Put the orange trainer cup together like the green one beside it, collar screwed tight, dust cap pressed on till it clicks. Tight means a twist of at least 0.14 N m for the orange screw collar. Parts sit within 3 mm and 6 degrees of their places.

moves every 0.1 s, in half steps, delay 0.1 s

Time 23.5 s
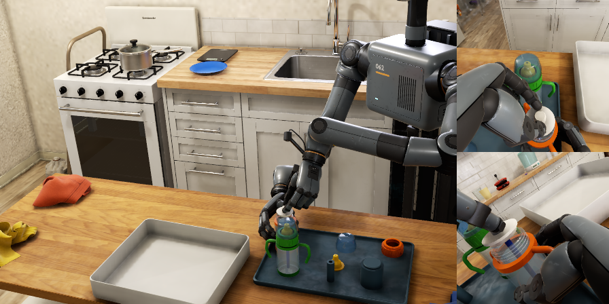C526 R519738610535543416408500462054t517511624i527580625m506582624r485577621e570719737 L524712608447585506492488599008t516472624i525438625m506456567r487458560e630675596

L556448466500492500500t500510500i501489500m500500505r500501504
R506500502 L575476452501492498500t500507500m500500506r500501505
R509500504 L587510446501492498500m500500505r500501505e586496476
R515500505 L583542449501492498500e585504485
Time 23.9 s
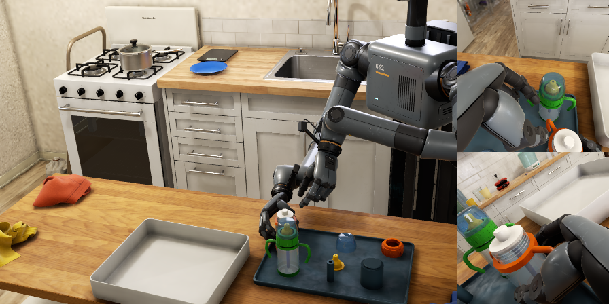C526 R520738611535543416408500462054t517511624i527580625m506582624r485577621e571719738 L537704600447585503487488598022t516481624i526427625m506456572r487459564e639670591

R521500507 L574564454501490498500e577508492
R524500510 L568574458501490498500m500500501r500500501e568512499
R524500510 L565576461499492497500e563508501
R522500510 L558570466499492497500
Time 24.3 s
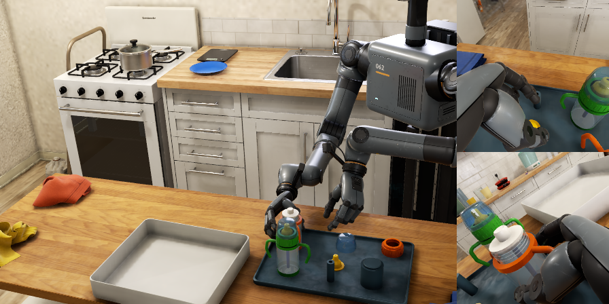C526 R524738612535543417408500462054t517511624i527580625m506582624r485577621e574721739 L553718590448585500480488597023t516481624i526427625m506456575r487460566e656672589

R523500508e512508514 L549558471500494500500
R517500505e503504514 L529534482500496500500
R511500505e500502511
Re499500506
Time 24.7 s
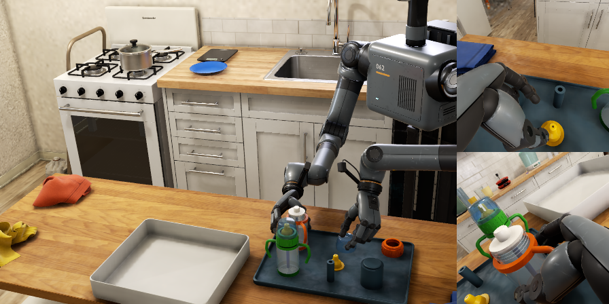C526 R528738614535543417408500462054t517511624i527580625m506582624r485577621e577722742 L561728584448585498476488596023t516481624i526427625m506456575r487460567e666672590

R502500501498500499500
hold
hold
L490522502t501496500i500505500
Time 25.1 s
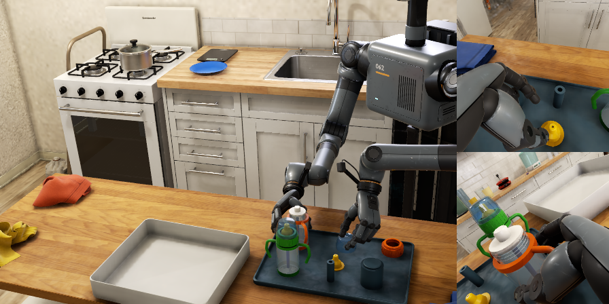C526 R529739614535542416408500462054t517511624i527580625m506582624r485577621e577722743 L561728584448586498476488596023t516481624i526427625m506456575r487460567e666672590

L481544503t500494500i499507500
L477552503t500494500i499507500
L480546500t500495500i499507500
Rt502513499i500494500m500496500r500497499 L485538500t500495500i499507500
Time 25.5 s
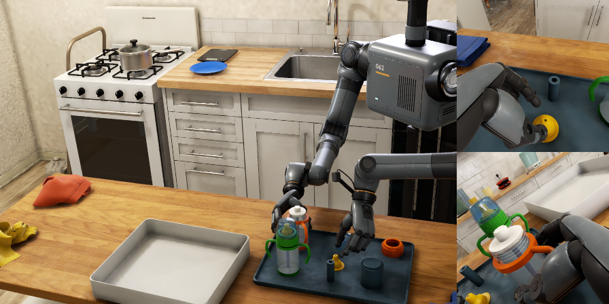C526 R529739614535542416408500462054t517511624i527580625m506582624r485577621e577722743 L557737585449586498476488596014t517475624i525434625m506456575r487460567e662677591

L488530502t500495500i499507500
L493516501t500495499i499508499
Lt500494499i499508499
Lt500498500
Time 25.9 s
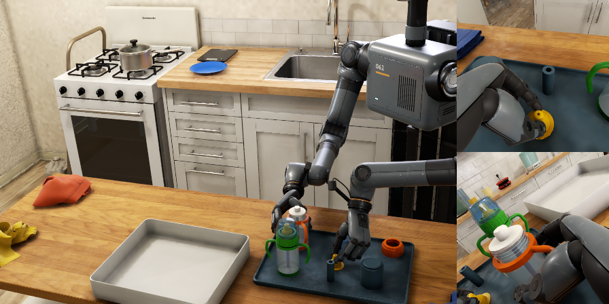C526 R529739614535542416408500462054t518511624i527581625m506582625r485577621e577722743 L555742585449586498476488596004t517470624i524443625m506456575r487460567e659680592

Lt501497499i500504498
Lt501492498i499508497m500500497r500500497
Lt502488497i499510496
Rt500513499r500498500 Lt502489497m500500497r500500497
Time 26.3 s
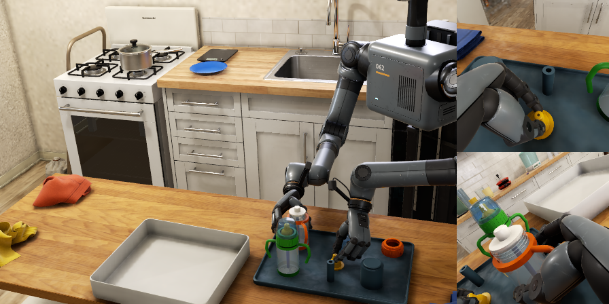C526 R529739614535542416408500462054t518511624i527581625m506582625r485577621e577722743 L555742585448586498476488596003t516469623i524444625m506456573r487460565e659680592

Lt502489497i499511496m500500497r500500497
L500496500m500500497r500500497
L500474500m500500497r500500497
L497444503500502500500
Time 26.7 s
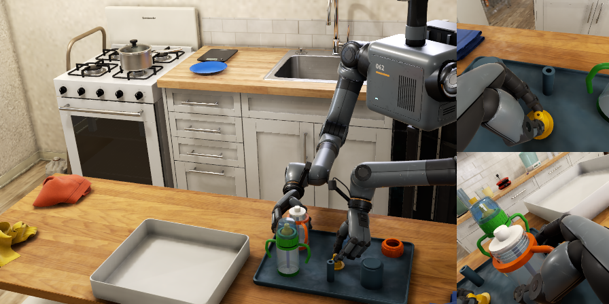C526 R529739614535542416408500462054t517511624i527580625m506582625r485577621e577722743 L555741585449586498476488596002t515468623i524444625m506456569r487460561e659680592

L490420513500504500500t503489498m500500497r500499497
L482404523500506500500
L477398527500508500500t504489497m500500497r500499498
L473396532500510500500
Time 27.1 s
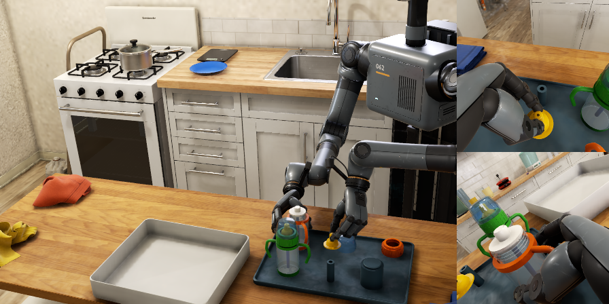C526 R529739614535542416408500462054t517511624i527580625m506582625r485577621e577722743 L552723588448586499479488597001t515468624i524444625m506456566r487459558e658674590

L464410543501510498500t504490497m500499498r500499499
L450426559501508498500
L438452573500508500500
L434478578500508500500e417516521
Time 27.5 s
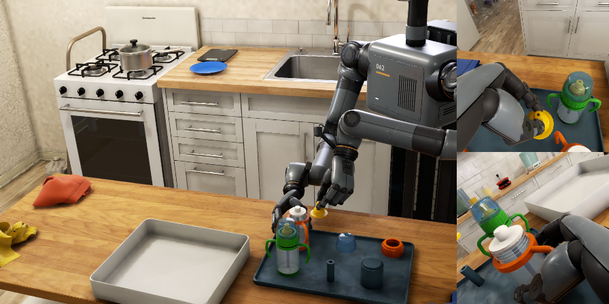C526 R529738614535542416408500462054t517511624i527580625m506582625r485577621e577722742 L544705599449586503486488598002t516468623i524444625m506455564r487458557e649669589

L445502568500508500500e432514521
L461516551e451496513
L480514526e477486503
Le493494501
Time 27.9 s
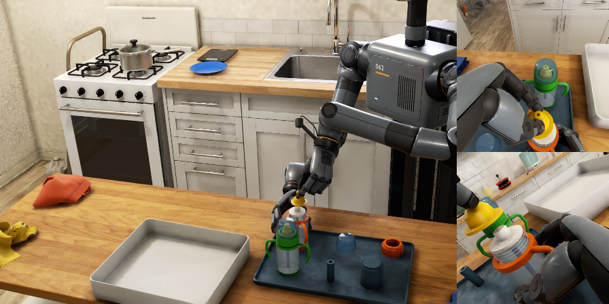C526 R529739614535542416408500462054t517511624i527580625m506582625r485577621e577723742 L533706612449586505490488599002t516468623i524444625m506455564r486458557e634670593

hold
Rt499513499
L500500500502502501500
L496510498504502502500
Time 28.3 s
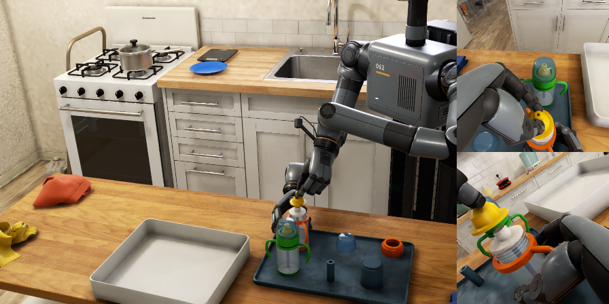C526 R529739614535542416408500462054t516511624i527580625m506582625r485577621e577722742 L533706612449586505490488599002t516468623i524444625m506455564r486458557e633670593

L495520496506500501500
L497524497
L498522499
L499518502
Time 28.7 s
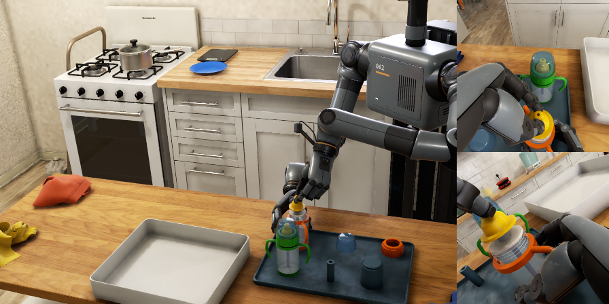C526 R529738614535542416408500462054t516511624i527580625m506582625r485577621e577722742 L532710612449585508491485598002t516468623i524444625m506455564r486458557e634671593

L500514500
hold
hold
hold
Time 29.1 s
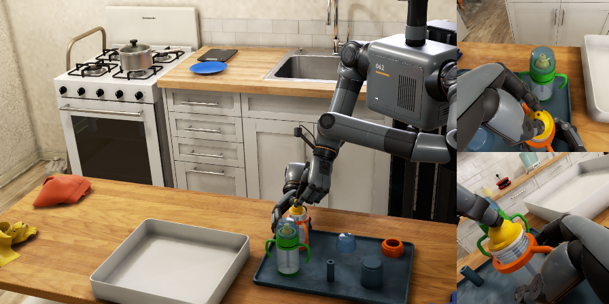C526 R529738614535542416408500462054t516511624i527580625m506582625r485577621e577722742 L532712612449585508491485598002t516468623i524444625m506455564r486458557e634672593

hold
L501500503500492500500t502495499i499506498
L501500503500486500500t501500500i500501500
Rt501513499 L499494502t500501500i500499500
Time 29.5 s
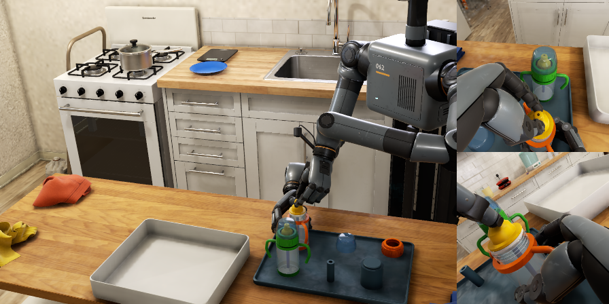C526 R529738614535542416408500462054t516511624i527580625m506582625r485577621e577722742 L532712612448585506487485598003t516469624i524444625m506455564r486458557e634672594

L499484502499496497500t500501500i500499500
L500462500t500502500i500498500e489468495
L503446499500498496500t500503500i500497500e488456493
L527444492500494489500t501508500i501490499m500501504r500501504e501450487
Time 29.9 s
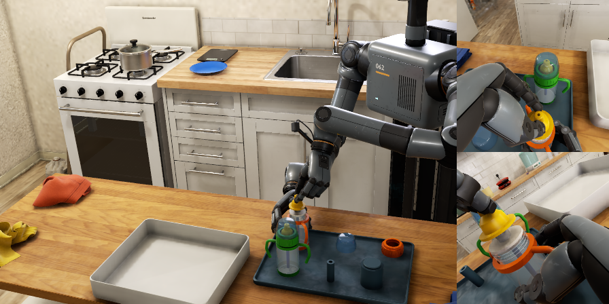C526 R529739614535542416408500462054t516511624i527580625m506582625r485577621e577722743 L532707612449586504483486598006t516471624i524442626m506455564r486458557e631670594

L556454487501492483500t501512500i502485499m500501507r500501505e515446485
L582472481502490479500t501515500i502483500m500501507r500501505e540450478
L600490476502490479500t500517500i501483500m500500506r500501505e558452477
L607502474501490478500t500518500i501483500m500500504r500501505e569460477
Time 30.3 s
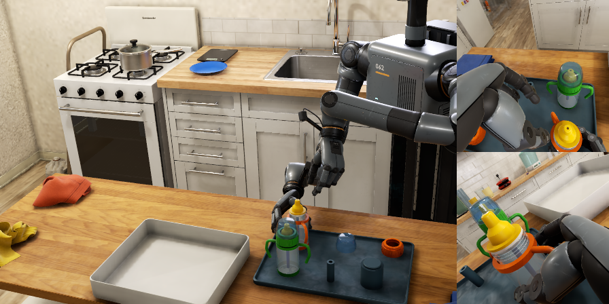C526 R529739614535542416408500462054t517511624i527580625m506582625r485577621e577722743 L546699609460592502476487596028t517485624i526424625m506457571r487459562e635659590

L606512476501490477500t500518500i502483500m500500503e566464483
L604528477501490477500t500511500e563468490
L597544477501490477500t500503500e555480493
L588562479501488477500
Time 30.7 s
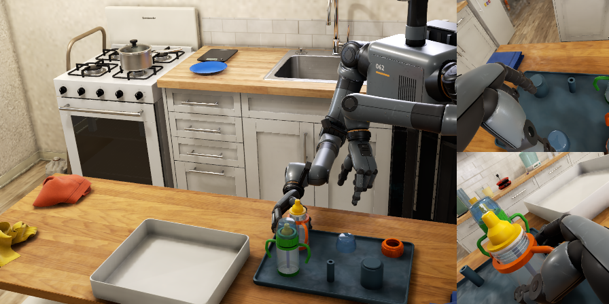C526 R529738614535542416408500462054t517511624i527580625m506582625r485577621e577722743 L569703603474597500467491594057t516505624i528405625m506457575r487460566e649651587

L580574480501488477500
L573582483501490477500
L568584484501490478500
L560576487502492481500
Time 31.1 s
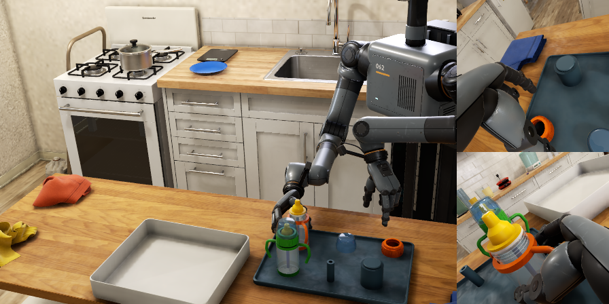C526 R529738614535542416408500462054t517511624i527580625m506582625r485577621e577722743 L586720599491600500459496591056t517503624i528405625m506457575r487460567e657652586

L549562488500494485500
L528536495500496491500
L509512500
hold
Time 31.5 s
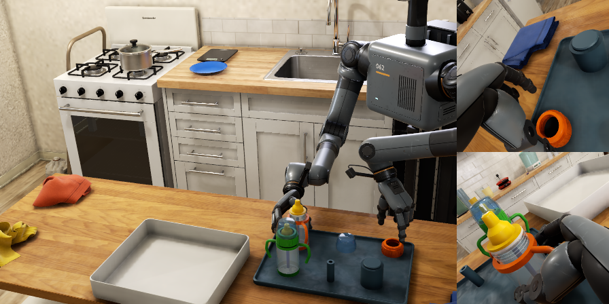C526 R529739614535542416408500462054t517511624i527580625m506582625r485577621e577722743 L595731597500600500455500589056t517503624i528405625m506457575r487460567e660656587

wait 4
L499498502
hold
hold
hold
Lt500500499i500499500m500500501
Lt500502500i500496500m500499512
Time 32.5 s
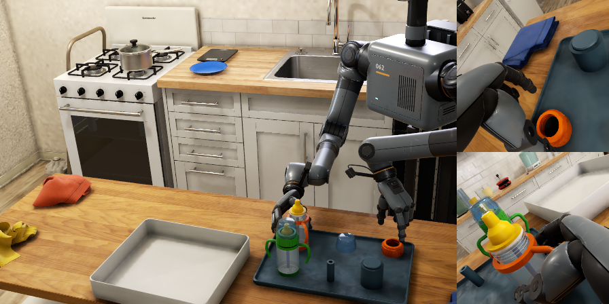C526 R529739614535542416408500462054t517511624i527580625m506582625r485577621e577722743 L595730597500600500455500589056t517503624i528405625m506457575r487460567e660656587

Lt500506499i501493499m500485534
Lt500508498i501492498m500462544
Lt501507498i501493498m500443534
Lm500458516
